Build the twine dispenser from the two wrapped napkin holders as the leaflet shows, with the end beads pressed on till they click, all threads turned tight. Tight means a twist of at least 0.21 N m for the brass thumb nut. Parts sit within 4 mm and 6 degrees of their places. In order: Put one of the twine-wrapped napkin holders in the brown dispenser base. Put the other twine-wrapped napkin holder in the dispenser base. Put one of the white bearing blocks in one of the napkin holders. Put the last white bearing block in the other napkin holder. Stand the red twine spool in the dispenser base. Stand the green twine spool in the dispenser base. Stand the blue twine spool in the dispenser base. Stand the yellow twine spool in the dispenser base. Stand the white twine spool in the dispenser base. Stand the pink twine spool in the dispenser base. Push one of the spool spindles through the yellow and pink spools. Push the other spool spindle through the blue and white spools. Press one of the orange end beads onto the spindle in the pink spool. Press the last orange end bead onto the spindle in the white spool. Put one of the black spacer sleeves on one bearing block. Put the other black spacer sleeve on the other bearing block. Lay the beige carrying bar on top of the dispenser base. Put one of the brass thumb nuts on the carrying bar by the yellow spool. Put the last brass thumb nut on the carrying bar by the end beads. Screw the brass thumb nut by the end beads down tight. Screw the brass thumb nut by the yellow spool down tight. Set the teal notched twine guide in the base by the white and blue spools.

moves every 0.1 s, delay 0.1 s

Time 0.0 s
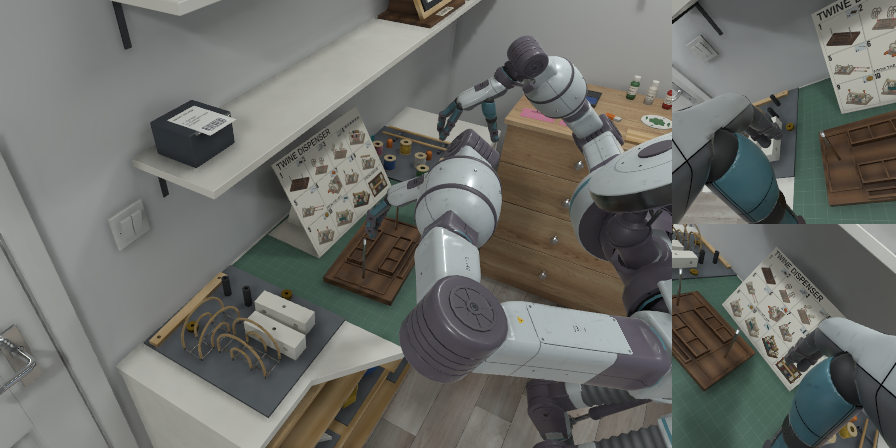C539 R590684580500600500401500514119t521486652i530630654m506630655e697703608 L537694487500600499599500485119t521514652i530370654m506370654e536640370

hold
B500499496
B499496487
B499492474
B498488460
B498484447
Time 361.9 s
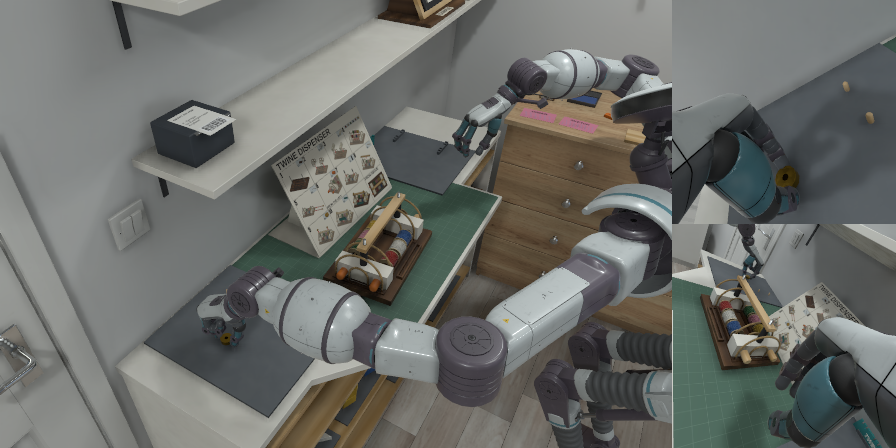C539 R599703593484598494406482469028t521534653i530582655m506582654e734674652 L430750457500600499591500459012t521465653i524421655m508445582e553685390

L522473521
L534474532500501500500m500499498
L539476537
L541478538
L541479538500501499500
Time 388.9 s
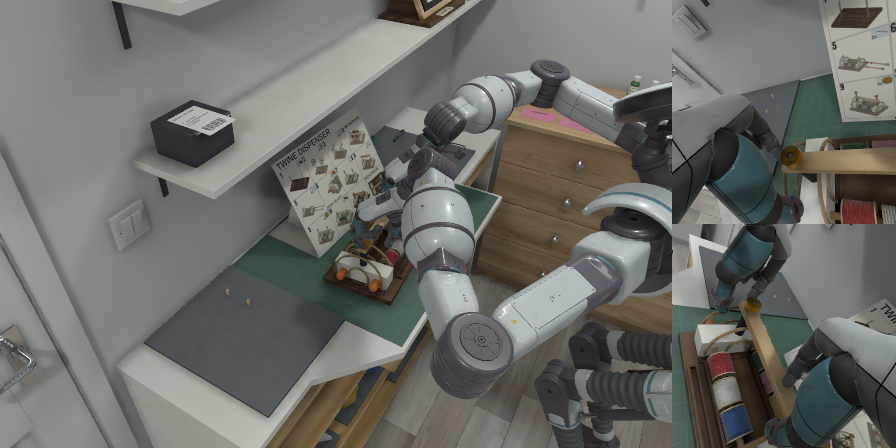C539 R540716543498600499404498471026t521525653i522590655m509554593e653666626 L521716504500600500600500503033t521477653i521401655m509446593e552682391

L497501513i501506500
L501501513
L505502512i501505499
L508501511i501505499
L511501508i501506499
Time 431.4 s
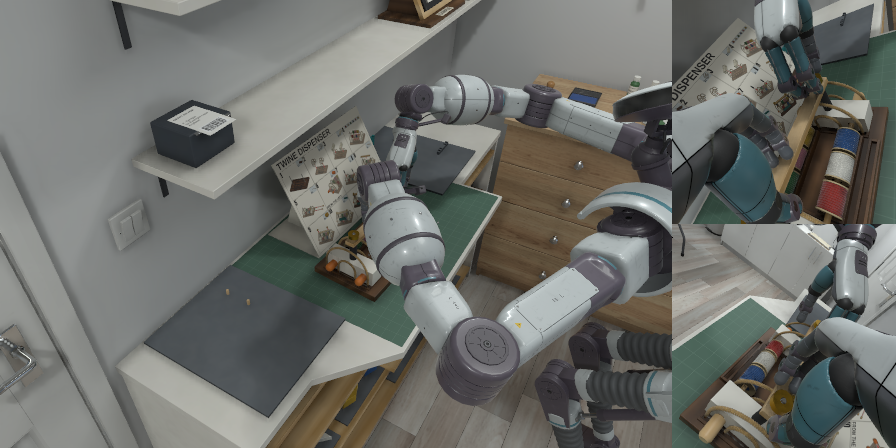C539 R542715560499600497456497411038t521529653i534587655m509588655e652685626 L521717521500600501515501401045t521475653i534410655m509409654e555682387

Rt501511498i499495499m500495498
R499502500t500502500i500497500m500497500
Rt500503500i500495500m500495500 Li501498500
Rt499504501i500493501m500493501
Rt499503500i500495500m500495500
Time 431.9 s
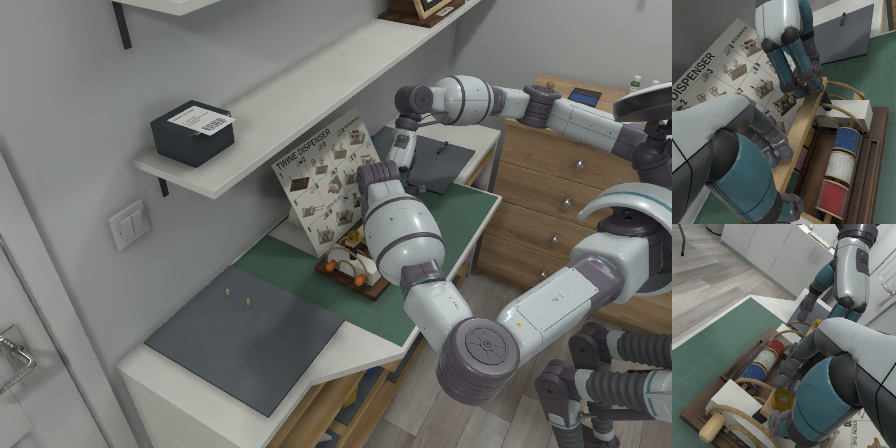C539 R542716560499600497455497411025t522536653i534581655m509581654e652685626 L521717521500600501515501401045t521475653i534409655m509409654e555682387

Rt500498500i500500499m500495500
Rt501509498i499494498m500496498
Rt502519494i499490497m499492496
Rt502520494i499490497 Li500499501
R500500501500501500500t502518495
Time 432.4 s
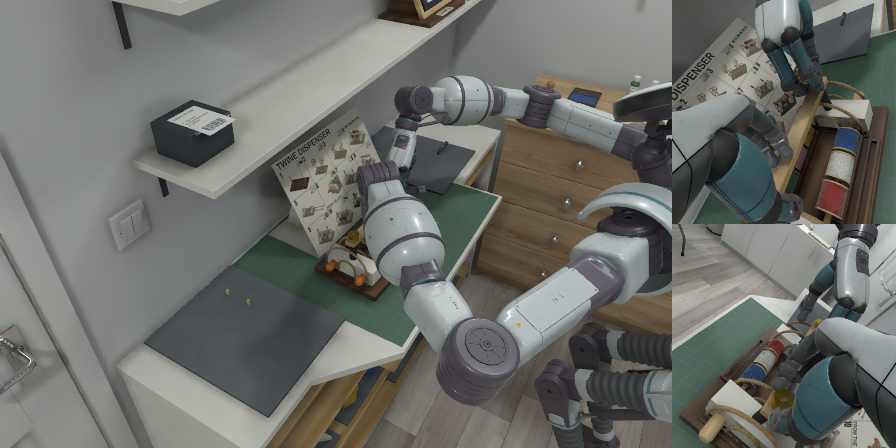C539 R542716560499600497456497410019t522538653i534578654m509577654e652685626 L521717521500600501515501401045t521475653i534409654m509409654e554682387

R499500500500507500500t502519494i498489497m500491496
R499500500500514500500t503522493i498488497m500490496
R499500500500518500500t503524492m500489496
R499500501500519501500i498488496e515488511
R499500500500519501500
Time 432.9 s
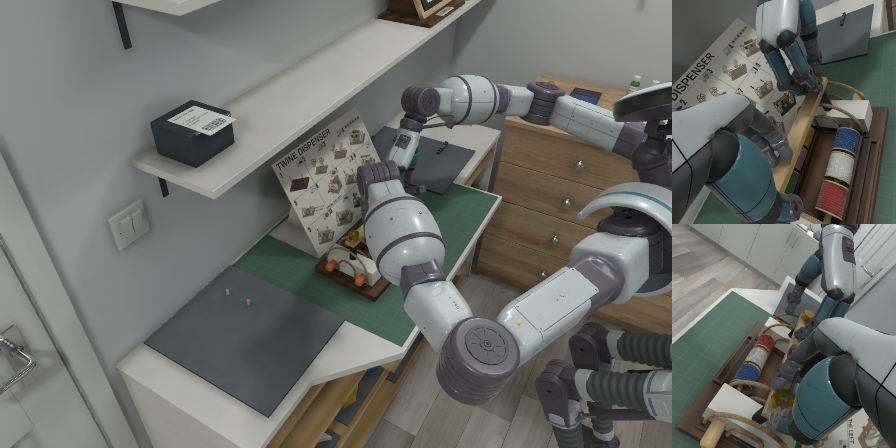C539 R542716560499600497440497420018t521539653i534577655m509577654e656684628 L521717521500600501515501401045t521475653i533410655m509409654e555682387

R500500500500519500500i497488496
R499500500500519500500
R499500501500519500500
R499500501500519501500e509482505
R499500501500519501500
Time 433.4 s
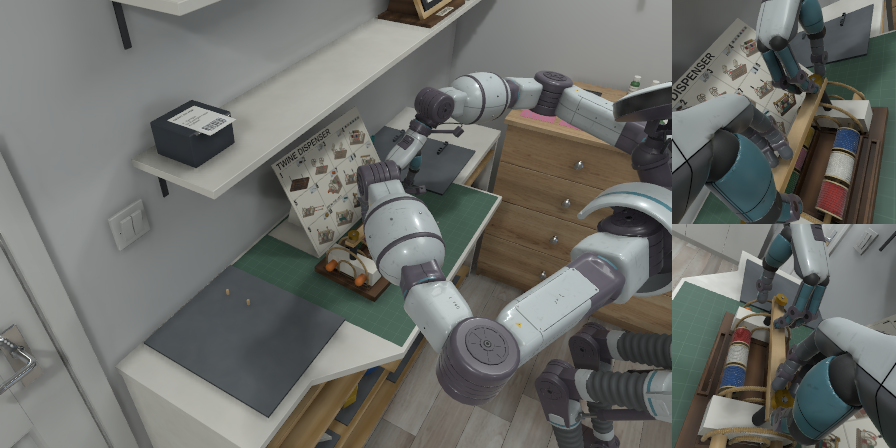C539 R543716560498600498417497444018t520538653i534577654m509577654e661677632 L521717521500600501515501401045t521475653i534409655m509409654e555681387

R499500501500519500500t505525492m499489495 Li501498500
R499500501500518500500
R499500501500512500500
hold
hold
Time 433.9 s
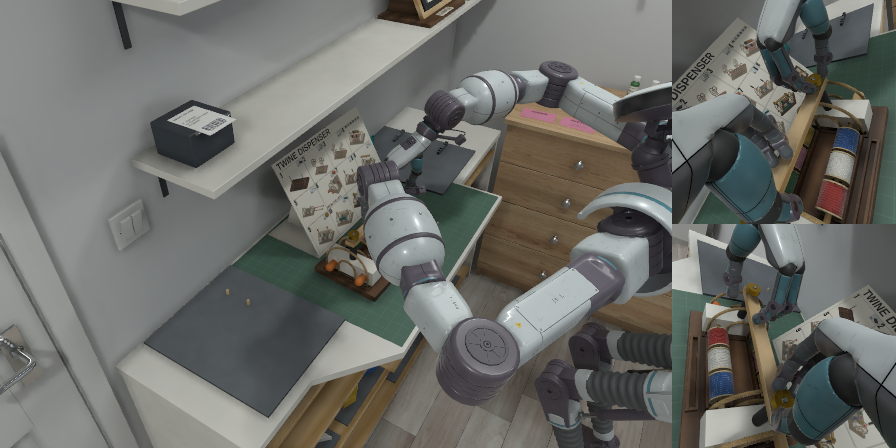C539 R543716559497600498405497468018t520538653i534577654m508577654e663670633 L521717521500600501515501401045t521475653i534409654m509409654e554682387

hold
R499500501500508500500 Li500499501
R499500501500515500500t506525492e500485498 Lm500500501
R499500501501519500500
R499500501501519500500
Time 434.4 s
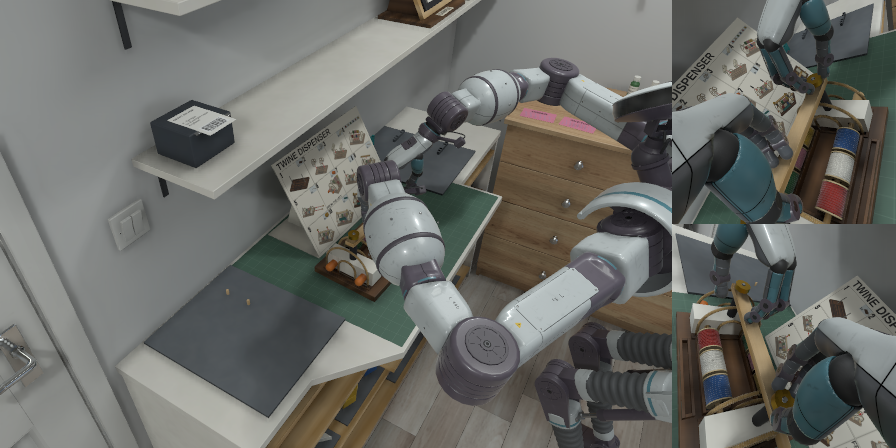C539 R543716559497600499402497480018t520539653i534577654m508577654e663668633 L521717521500600501515501401045t521475653i534409655m509409655e554682387

R499500501500519500500 Li501499501
R499500501500519500500
R499500500501520500500
R499500500501519500500t508525492e491486491 Lm499499500
R499500501501512500500
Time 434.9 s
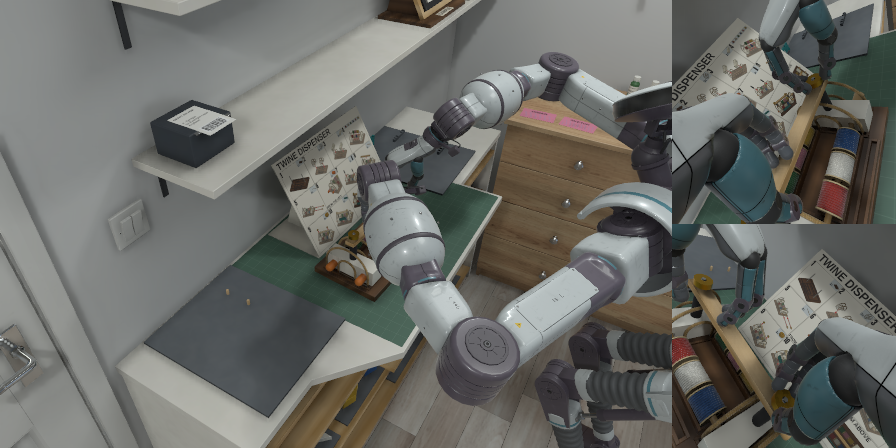C539 R543716559496600500401496513018t519539653i534577654m508578654e661663630 L521717521500600501515501401045t521475653i534410655m509410655e554682387

hold
hold
R499500501500501500500t507519494i498491497m500491496 Lm501500500
Rt503506499i499497499m500497499
Rt500499500i500501500m499500500
Rm500501500 Li500498500
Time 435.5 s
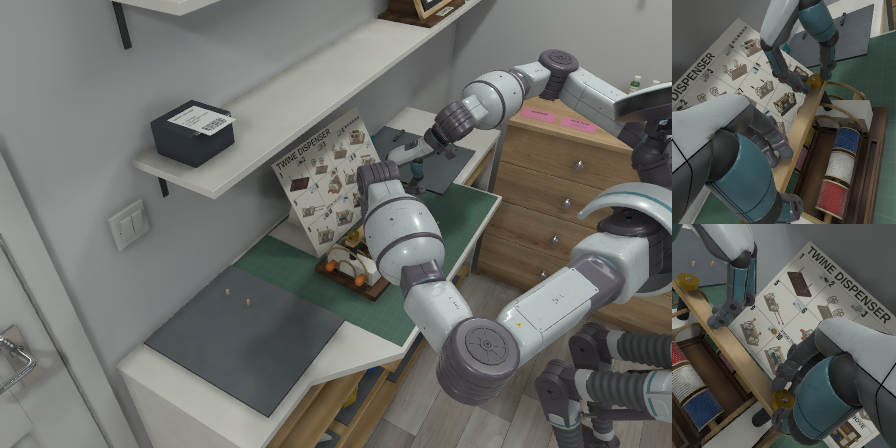C539 R543716559496600501402496520019t518538653i534577655m509578654e659660629 L521717521500600501515501401045t521475653i534410655m509409655e555681387

Ri500501500
Rt501500500m500501500
R500501500t500498500i500502500m500503500
Rt501494500i499507500m500506500
Rt502493500i499508500m500506500
Rt502496500i499505500 Lm500501500
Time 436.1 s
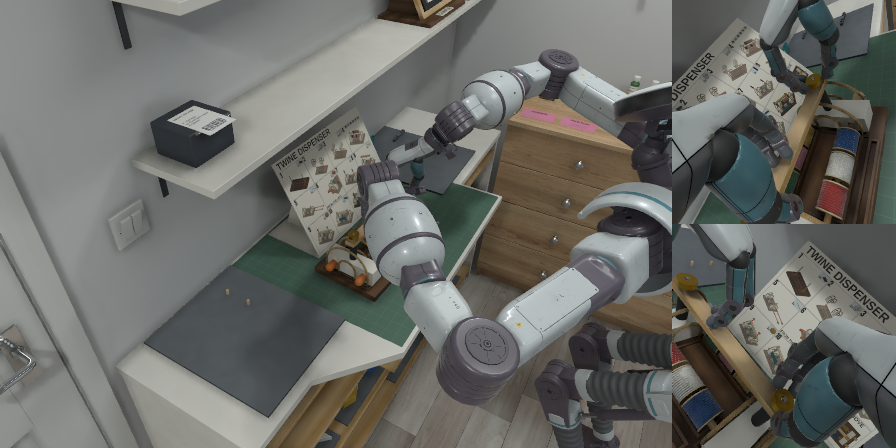C539 R543715559496600501402496520028t519534653i534582655m509582655e659660629 L521717521500600501515501401045t521475653i534409654m509409655e554681387

Ri500501500
Rt501500500
Lm499500500
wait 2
R499488502 L500498500
R500478506t500501500i500498500m501498500 L499488498
R503483523501503503500t500505500i500495500m501495500 L495481492500499501500m501500500
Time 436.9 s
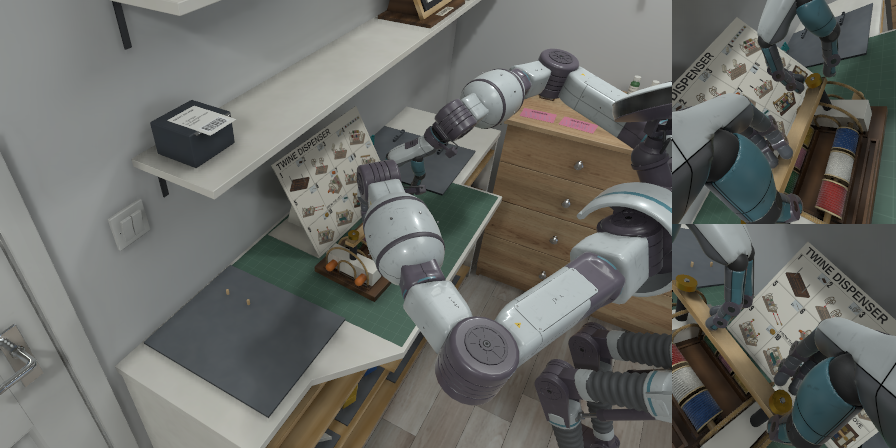C539 R542713560496600501402496520036t521530653i534586655m509586655e659660629 L521716521500600500515500401045t521475653i534408655m508409655e554682387

R508500541503506507500i500495500e526503518 L490480483502498501500i500501500
R511510554504508510500t500502500i500498500m500499500 L483485471505496501500
R510513558504508510500t501508499i499496499m499496499e538513524 L478490462507495501500
R508515558504508510500t500501500i500499500m500499500e536518522 L474493455508495502500
R506514558504508510500t500503499i500498499m500498499e534517519 L473493454508495502500
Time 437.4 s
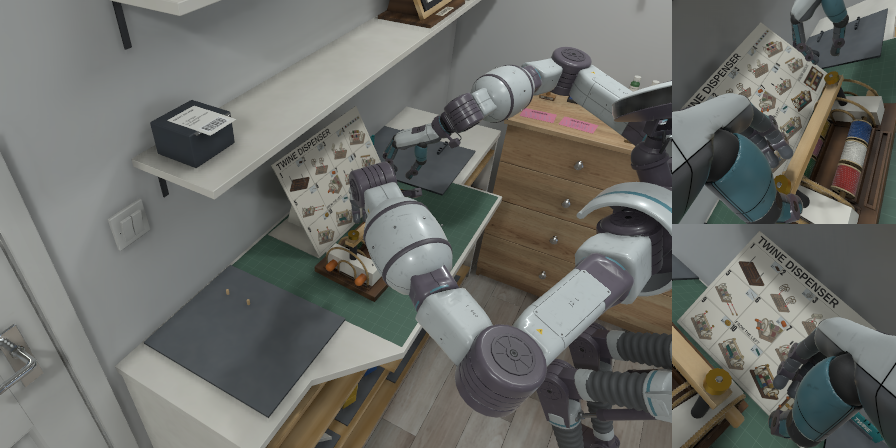C539 R546713583484598507406482530022t522537653i533580654m509580654e672661637 L514709509498600507520507402045t521475653i534409655m509409654e561677379

R504514558503507508500t500497500i500501500m500501500e532519517 L473493454508494502500
R502512559502505506500e530514514 L473493455508494502500
R500512558502504505500t500498501e525514511 L473493455508494502500
R498512558502504504500e521515509 L475494457508495502500
R495512557502503504500e517514507 L483497472
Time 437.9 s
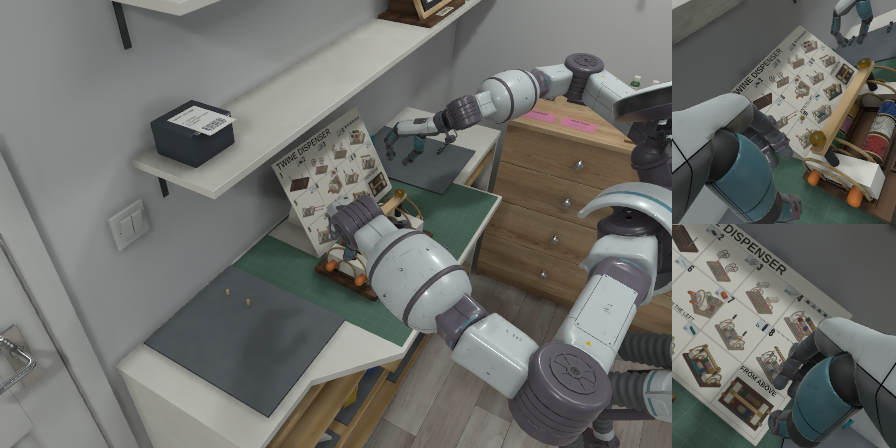C539 R547720612473595513412470538025t521535653i533581654m509581654e688669645 L500705487493598521529522407045t521475653i534409655m509409654e578671364

R493510558502503504500e513512505 L493499489
R490512558502504504500e510514504
R487513557502504505500e504515502
R483513555502504505500e498514500
R480512554502503505500e494516499
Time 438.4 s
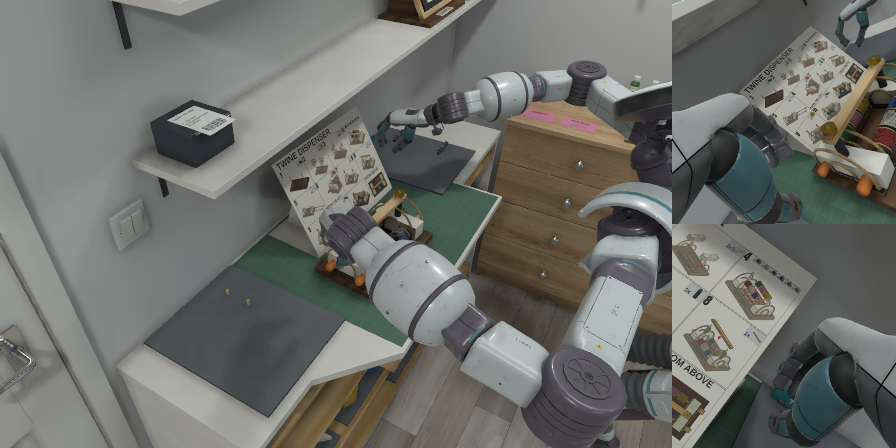C539 R542725641468593518417463542025t521535653i533581654m509581654e693676647 L497704482492597524530525408045t521475653i534409655m509409654e582670362

R477512553502503505500e489515497
R475513552502504505500e484516495
R474512552502504505500e480515493
R475512549502504505500e478516492
R483508532e485511494
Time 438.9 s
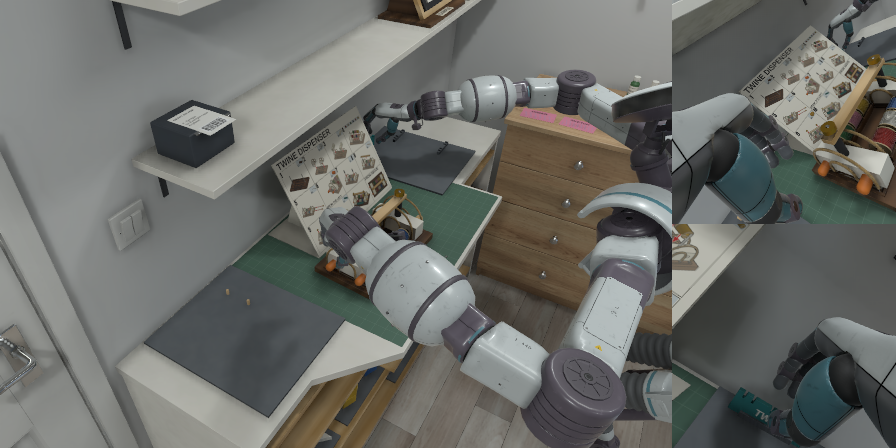C539 R530731668462590522422457546025t521535653i533581654m509581654e687683645 L497704482492597523530525408045t521475653i534409655m509409654e582671362

R493503512502501502500e494506497
Re500502500
hold
hold
R496516501
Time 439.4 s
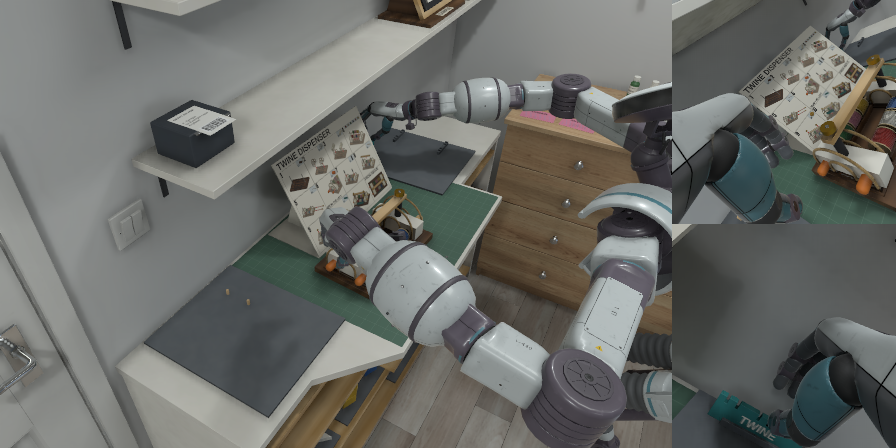C539 R527732673461589524424454546025t521535653i533581654m509581654e683685644 L497704482492597524530525408045t521475653i534409655m509409654e582671362

R495531502
R496536502e494521496
R497524502500500501500e496513497
R498511501
hold
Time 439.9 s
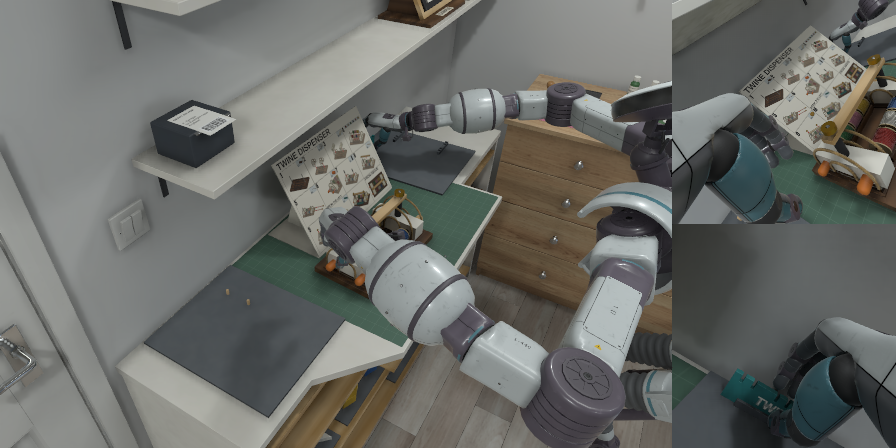C539 R525744674460589524424454546025t521535653i533581654m509581654e681692643 L497704482492597523530525408045t521475653i534409655m509409654e582670362

R500500500
Rt500502500i500499500m500499500
R500501500t500506500i500496500m500496500
Rm500496500
Rt500505500i500496500m500496500
Rt500505500i500496500m500496500
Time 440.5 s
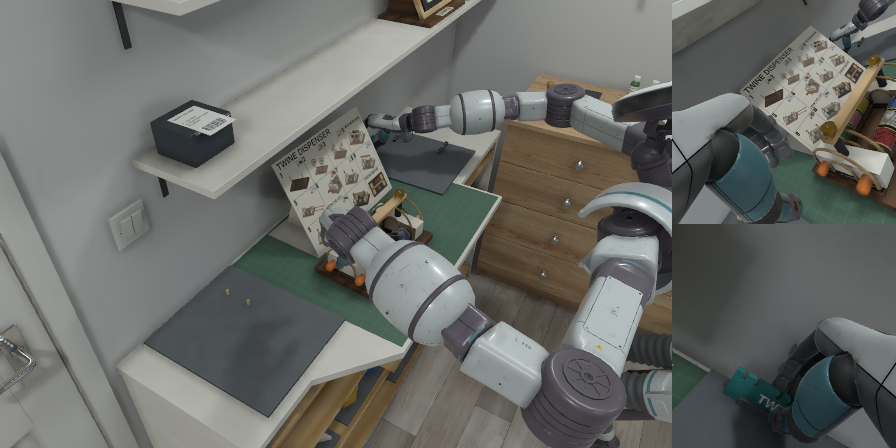C539 R525745674460589524424454546017t522540653i533578654m509578654e681693642 L497704482492597523530525408045t521475653i534409655m509409654e582670362

Rt500504500i500496500m500496500
Rt500505500i500496500m500495500
Rt500505500i500496500m500495500
Rt499500500i500495500m501500500
Rt500505498i500498499m500498499
